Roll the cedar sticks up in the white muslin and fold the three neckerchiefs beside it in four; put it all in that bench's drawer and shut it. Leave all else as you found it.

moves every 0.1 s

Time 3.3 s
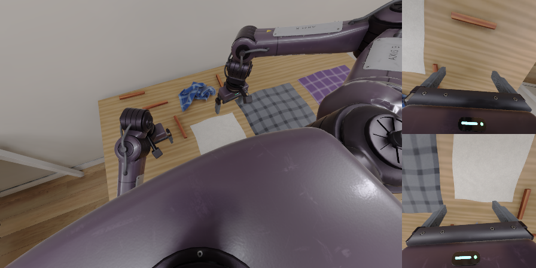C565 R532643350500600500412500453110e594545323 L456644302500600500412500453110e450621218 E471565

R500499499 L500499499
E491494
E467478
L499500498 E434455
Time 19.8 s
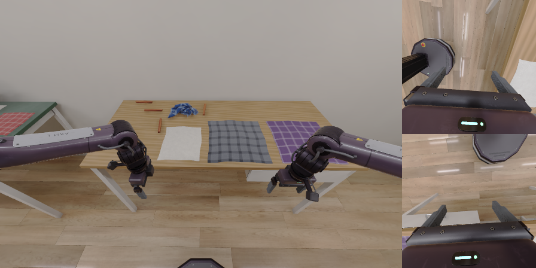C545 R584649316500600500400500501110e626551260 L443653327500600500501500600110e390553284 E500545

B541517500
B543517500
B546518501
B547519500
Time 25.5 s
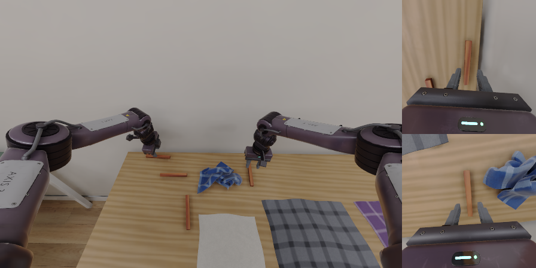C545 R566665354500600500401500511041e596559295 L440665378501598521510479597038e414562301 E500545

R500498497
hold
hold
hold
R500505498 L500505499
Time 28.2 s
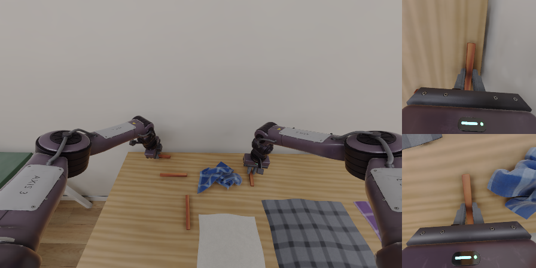C545 R566676352500600500401500512015e594565296 L439676380501598521509479597016e421570302 E500545

hold
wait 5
L499499497
hold
hold
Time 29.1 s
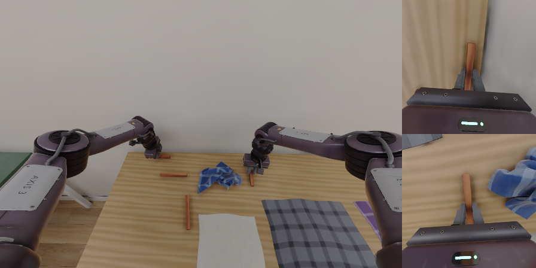C545 R566676352500600500401500512015e594565296 L439676380501598521509479597016e420569302 E500545

L500500498
hold
R499498498 L500499498
R499492498 L500493497
R500485499 L500485495
R499474496501497500500 L502474491499499500505
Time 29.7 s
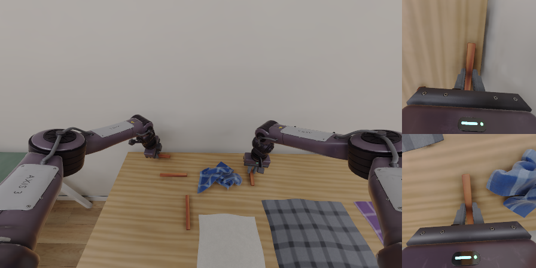C545 R566673352500600500401500512015e595563295 L439673379500598521509479597016e418567302 E500545

R497468493500492500500 L504468486498499500500
R495476488500487500500 L507476484497499500500
R493487485500484500500 L510488484495499500500e506492504
R492494485499482500500e500491500 L512494486495498500500
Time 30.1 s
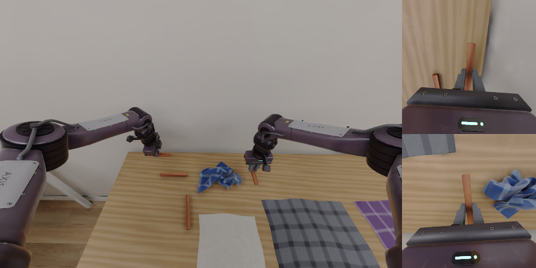C545 R564663349500600500400500497015e600557293 L442664374500599517508483598016e414561302 E500545

R492494485499482500500 L512494486495498500500
R492494484500482500500 L512494485495498499500
R492494483500482500500 L512493485495498499500
R492493483500481500500 L512493484495499500500
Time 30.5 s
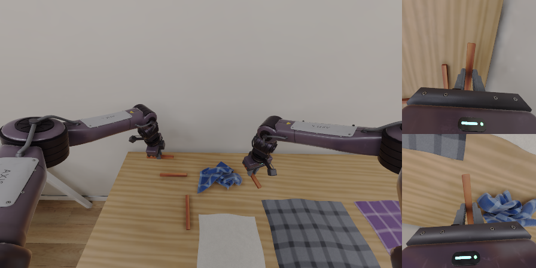C545 R560660341500600500406500466015e602553291 L447661367500600509504491600016e414559302 E500545

R492493484500482500500 L512493484495499500500
R492495485500483500500 L511494485495498500500
R493495487500484500500 L510495487496498500500
R495496490500488500500 L507496490497499500500
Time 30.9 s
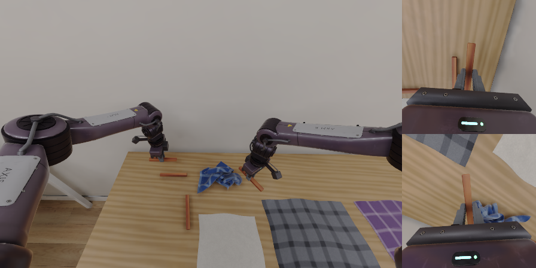C545 R557658336500600500417500445015e603551290 L452658362500600502502498600016e416558303 E500545

R497497493500493500500 L504497493
R499498496e497498502
Re496496503
R499499499
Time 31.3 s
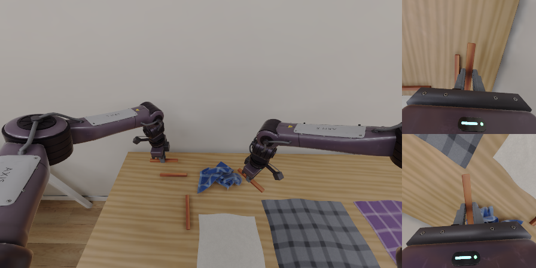C545 R556658334500600500422500437015e603550290 L454658360500600500502500600016e416558303 E500545

hold
B499499500
L500499498 B492496500
B478490499
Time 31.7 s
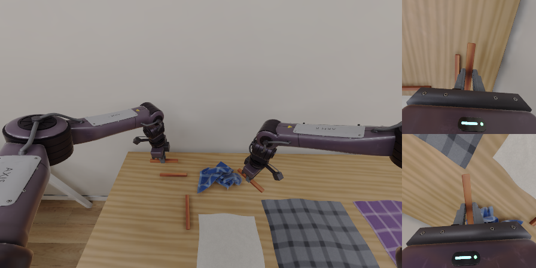C546 R556658333500600500422500437015e604550289 L454659360500600500502500600016e417558302 E500545

L501497496500500500500 B465484498
B456480498
B454479498
B460481498
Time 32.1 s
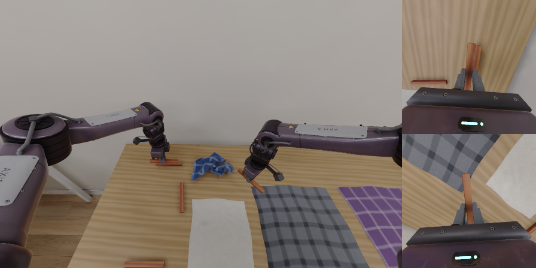C545 R556657333500600501422500437015e604550290 L454657360500600500502500600016e415558303 E500545

B471486499
B486493500
hold
hold
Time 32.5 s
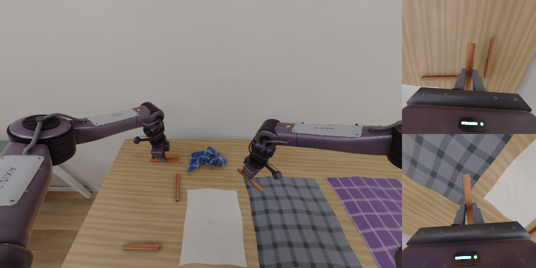C545 R555658335500600500422500437015e601551293 L453658362500600500502500600016e416559305 E500545

hold
hold
hold
hold
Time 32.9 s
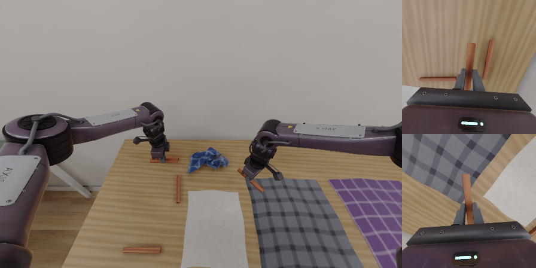C545 R556658333500600500422500437015e604550290 L454658360500600500502500600016e416558303 E500545

hold
hold
hold
R496500496500498500500 L499499496
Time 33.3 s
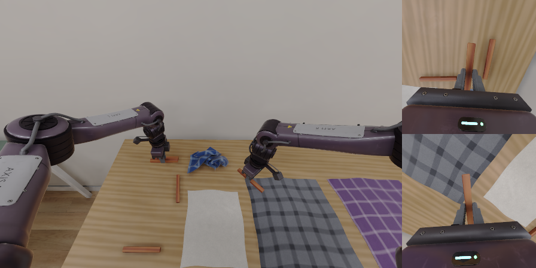C545 R556658333500600500422500437015e603550290 L454658360500600500502500600016e417558303 E500545

R491500491500495500500 L499498492
R483501485500490500500 L498498488
R476503481500485500500 L497499486
R472505478500483500500 L497500484
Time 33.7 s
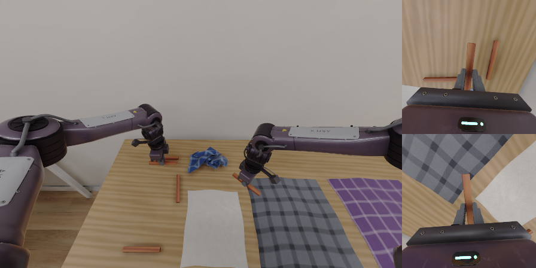C545 R549659328500600500432500426015e601551292 L453658356500600500502500600016e412558301 E500545

R470505477500483500500 L496500482
R470505476500482500500e481502512 L497499481
R470505476500482500500e479501513 L497499482
R470504477500482500500 L497499482
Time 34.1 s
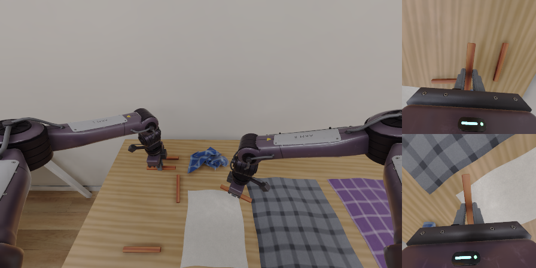C545 R536662318500600500455500411015e594552297 L452658349500600500502500600016e407558298 E500545

R470504476500482500500 L497500482
R471505476500482501500 L497500482
R471505476500482501500 L497499482
R471507477501482500500 L498499482
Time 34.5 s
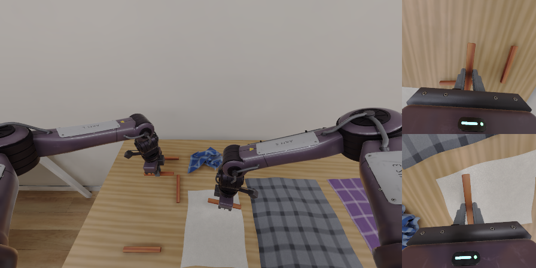C545 R522664308500600500482500402015e584555302 L450658341500600500502500600016e401558295 E500545

R474510479500484500500e471506510 L498499484
R483517486500489500500 L498499489e497500498
R493521494500495500500 L500499495e501497501
R499520497 L501499498
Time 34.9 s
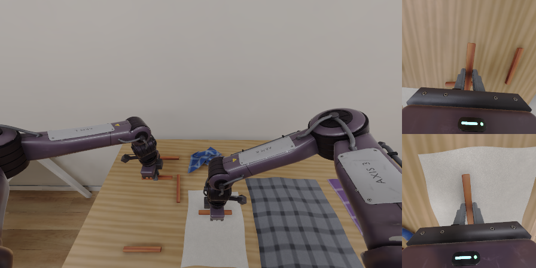C545 R514671303500600500499500400015e575558305 L450658337500600500502500600016e399557293 E500545

R502516498500500500513
R501507500
R500502499
hold
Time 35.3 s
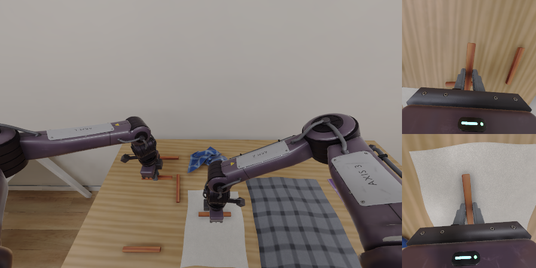C545 R514675302501600500499500400016e573561305 L450657337500600500502500600016e398556293 E500545

hold
hold
hold
hold
L501499499
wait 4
L501499499
L502499499
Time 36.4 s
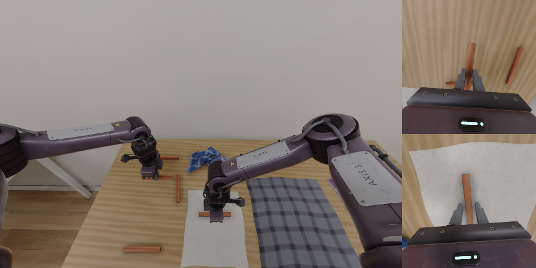C545 R514675302500600500499500400028e573561305 L450658337500600500502500600016e399557293 E500545

hold
hold
hold
R501494499
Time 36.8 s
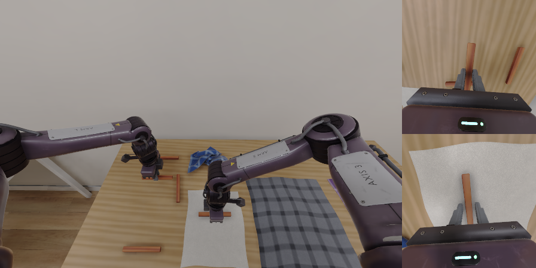C545 R514675302501600500499500400028e573561305 L450658337500600500502500600016e399557293 E500545

R502487499 L501499499
R504477500 L503499498
R509472500500500500503 L508499495
R520477502 L521501487
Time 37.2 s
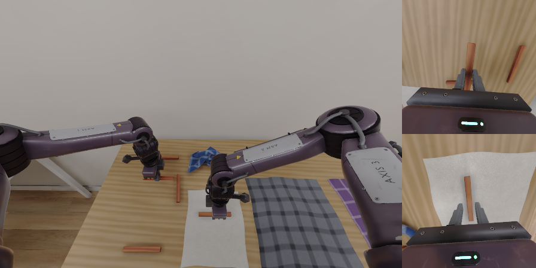C545 R516666302500600500499500400028e577555304 L452658336500600500502500600016e400557294 E500545

R533486503500500500505 L534502479
R539491504e534485486 L541503476
R540494504500500500505e532489485 L542503475
R539495505500500500500e538499479 L541503475
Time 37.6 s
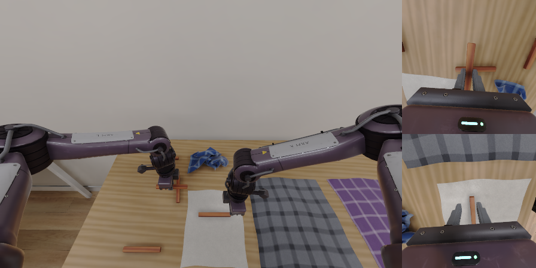C545 R531662305500600500499500400035e591550298 L467660327500600500502500600016e406560298 E500545

R538496505e538503476 L540504474
R538495504e536506474 L540503475
R538494504500500500505e533504473 L540503476
R540495504 L541503475
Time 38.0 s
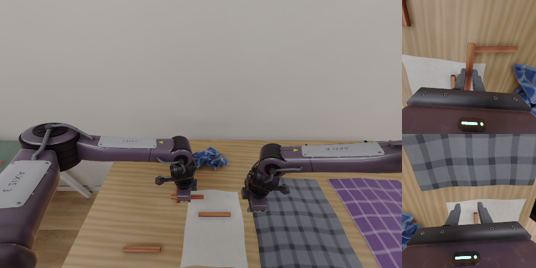C545 R551660307500600500499500400040e608552286 L488662314500600500502500600016e418564303 E500545

R539496505 L540503475e538505510
R537495505e522502473 L539503475e539504508
R537495505500500499504e520505472 L539503476e540503506
R535495504e516502476 L536503477e539502504
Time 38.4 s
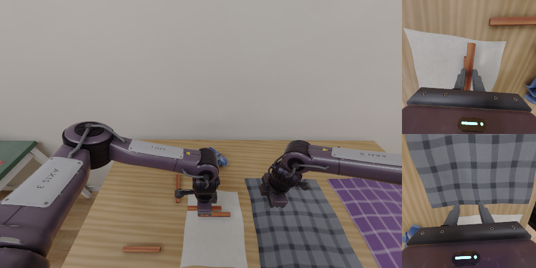C545 R568658310500600500499500400044e619552273 L505664303500600500502500600016e435566307 E500545

R530495504e512500480 L532502480
R522496502e507498487 L523501485
R512497501 L513501490
R504498501 L504500496
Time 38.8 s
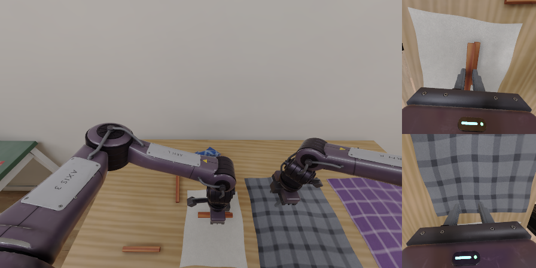C545 R576657311500600500499500400044e622551266 L514664298500600500502500600016e446568307 E500545

R500499500 L500500498
hold
hold
hold
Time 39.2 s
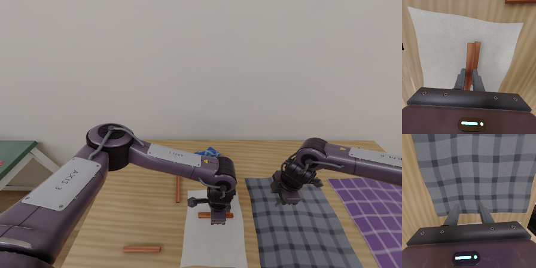C545 R576657311500600500499500400044e623551266 L514664298500600500502500600016e446568307 E500545

hold
L498499499
R498499499
hold
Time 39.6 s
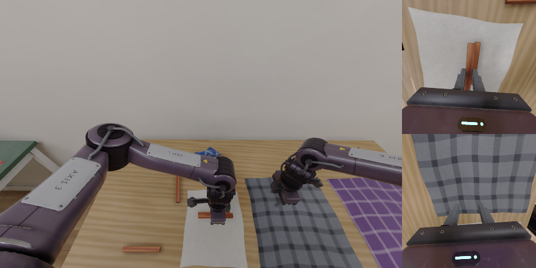C545 R576657311500600500499500400044e622551266 L514664298500600500502500600016e446568307 E500545

hold
hold
L499504499
L498509499
L498514499
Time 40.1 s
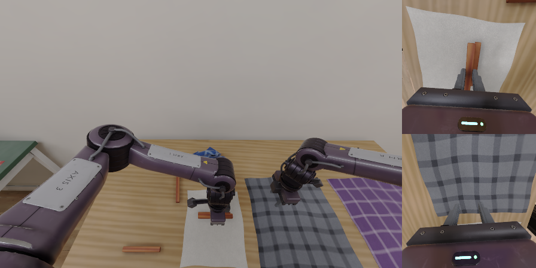C545 R576657311500600500499500400044e622552266 L514666298500600500502500600016e446569307 E500545

L498516500
L499514500
L499511500501500500510
hold
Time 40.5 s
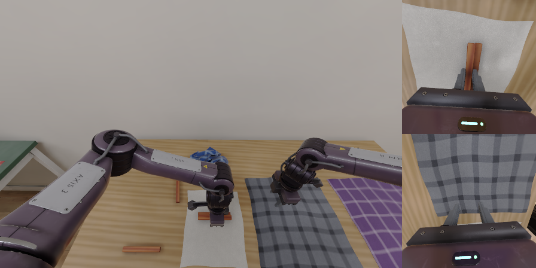C545 R576657311500600500499500400044e622551266 L514673298500600500502500600016e447573306 E500545

L499501498
hold
hold
hold
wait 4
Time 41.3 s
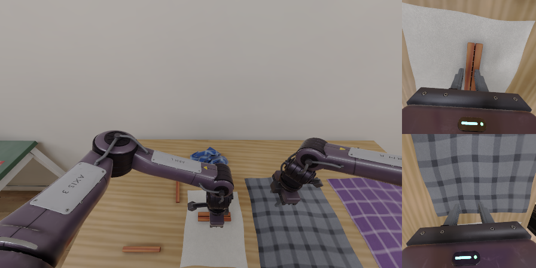C545 R576657311500600500499500400044e622552266 L514673298500600500502500600026e447573306 E500545

L499493499
L498487500500501500500
L494483503500505500500
L490482507500509500503
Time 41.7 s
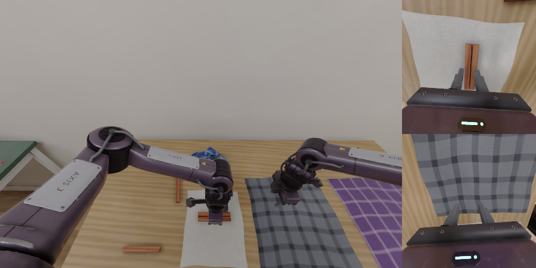C545 R576657311500600500499500400044e622552266 L512668299500600500507500600026e445570306 E500545

L486488511500513500500
L482496513500516500500
L481499513499518500500
L482499515500518500500
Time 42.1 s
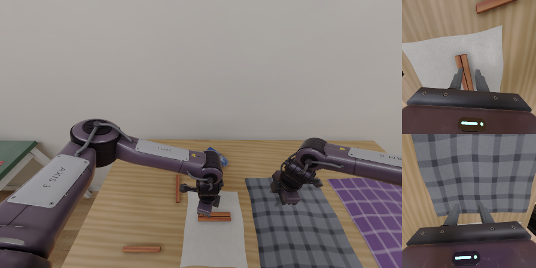C545 R576657311500600500499500400044e623552266 L505666305500600500532500595029e439565307 E500545

L482500514500517500500
L482499514500517500500
L482499514500517500503e489489500
L482500514500517500500e490488500
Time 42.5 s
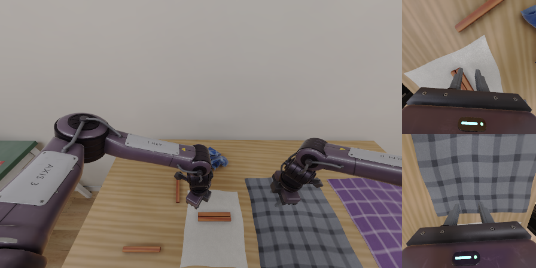C545 R576657311500600500499500400044e623552266 L499666311500600500553500585029e434561307 E500545

L481500514500517500500
L481499514500517500505
L482499513500517500500
L482499513501517500500
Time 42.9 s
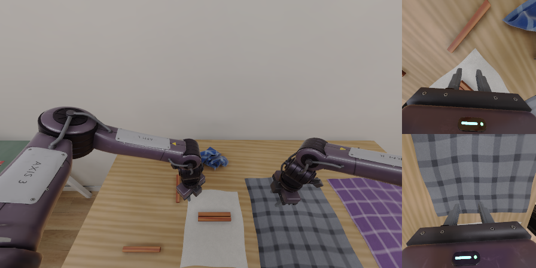C545 R576657311500600500499500400044e623551266 L491666318500600500573500568034e429557307 E500545

L482500514501517500500
L482499514500518499500
L481499514500518500500
L482499514500517500503
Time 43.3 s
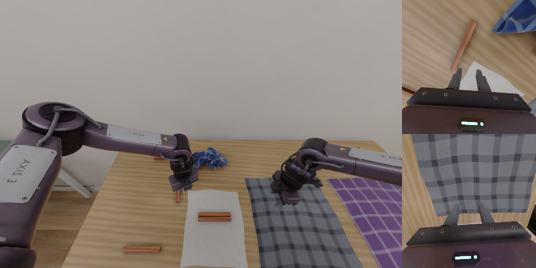C545 R576657311500600500499500400044e623551266 L482666326500600500591500542034e425553306 E500545

L482500514500517500500e498492499
L483500513500517500504e498490500
L483499513500516500500
L484499511500514500500
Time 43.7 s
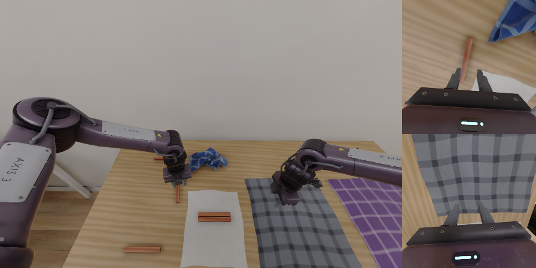C545 R576658311500600500499500400044e623552266 L475667332500600500598500518038e423550306 E500545

L489500507500510500500
L493499504500506500500e495504499
L496499502e496506499
Le499503500
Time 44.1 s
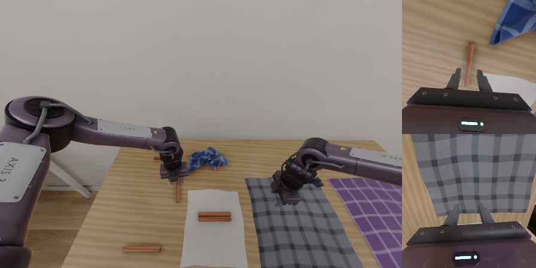C545 R576656311500600500499500400044e623551265 L473665334500600500599500510038e421549305 E500545

hold
hold
hold
hold
L499505498501501500500
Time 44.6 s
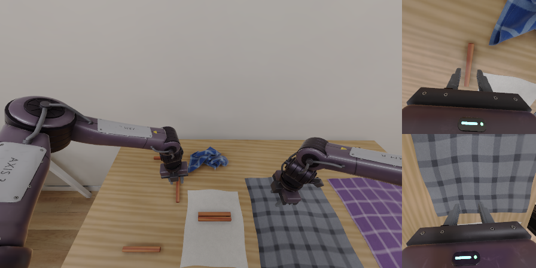C545 R576656311500600500499500400044e623551266 L473665334500600500599500510038e421549305 E500545

L499511498501501500497
L499516498500501499500
L499519498500502499500e502520501
L499517498500501500500e502519500
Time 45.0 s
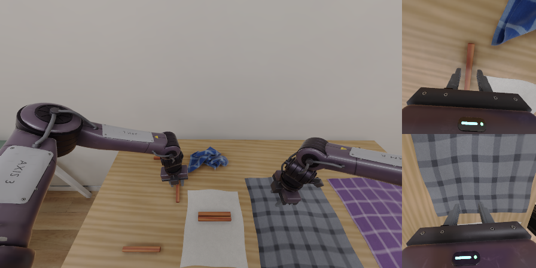C545 R576657311500600500499500400044e623551266 L473672334500600500600500508038e422555305 E500545

L499513498
L500506498
hold
hold
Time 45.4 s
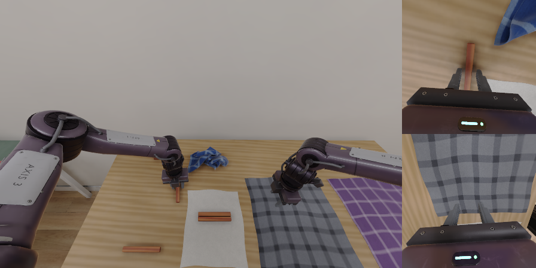C545 R576656311500600500499500400044e623551266 L473676333500600500600500508035e423558305 E500545

L499499499500501500495
hold
L499499500500500500495
hold
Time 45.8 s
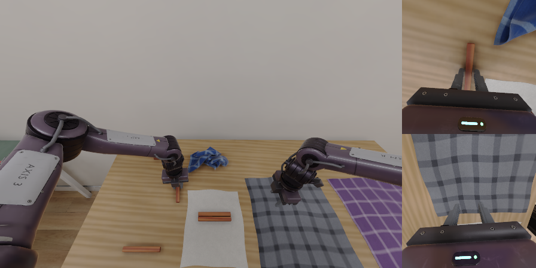C545 R576656311500600500499500400044e623551266 L473676333500600500600500507025e423558305 E500545

L499500499500500500495
hold
L499499498500500500495
hold
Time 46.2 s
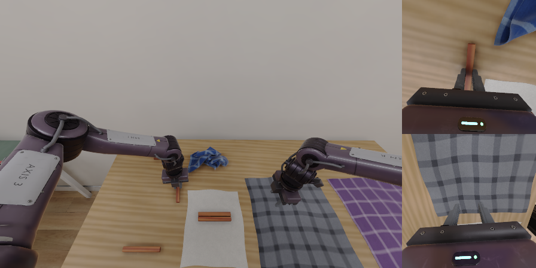C545 R576656311500600500499500400044e623551266 L473676333500600500600500507016e423558305 E500545

L499499499501500499495
hold
L499500499500500500500
hold
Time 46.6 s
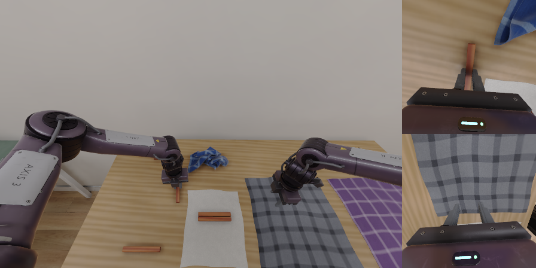C545 R576656311500600500499500400044e623551266 L473676333500600500600500507016e422558305 E500545

hold
hold
L499499499
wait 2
L500493499
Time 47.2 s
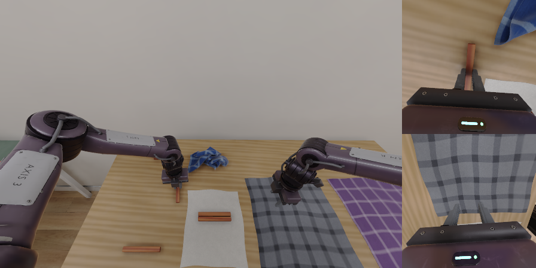C545 R576656311500600500499500400044e623551266 L473676333500600500600500507016e422558305 E500545

L501486498500499500500
L504479494500496500500
L508476490500492500500
L512484486500487500500
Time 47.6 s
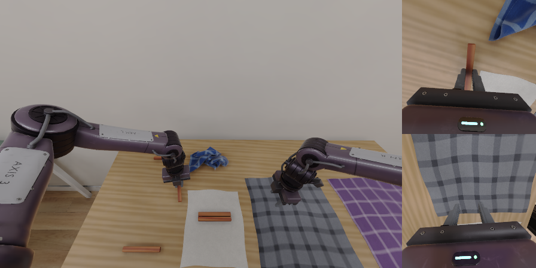C545 R576656311500600500499500400044e623551266 L476667331500600500599500517016e420554305 E500545

L515494484500484500500
L516499483500483500500
L516499483500482500500
L517499482500482500500
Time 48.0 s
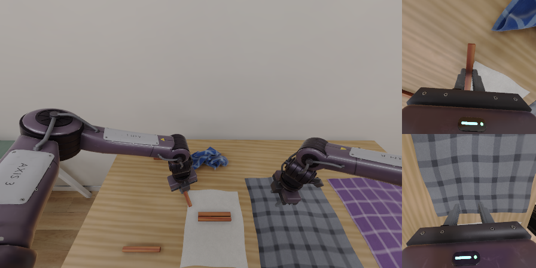C545 R576657311500600500499500400044e623551266 L483666323500600500590500543016e422556305 E500545

L516499482500483500500
L516499483500483500500
L516499483500482500500
L516500483500482500500e512507502
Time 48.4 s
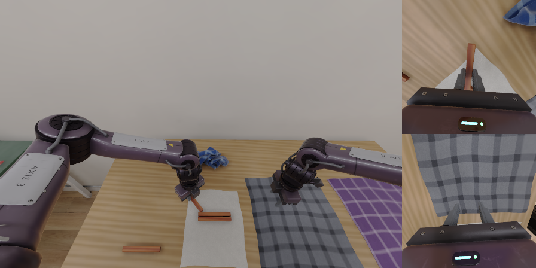C545 R576656311500600500499500400044e623551266 L490666317500600500578500563016e426561306 E500545

L516499483500483500500
L517499483500483500500
L516499483500482500500
L516499483500482500500
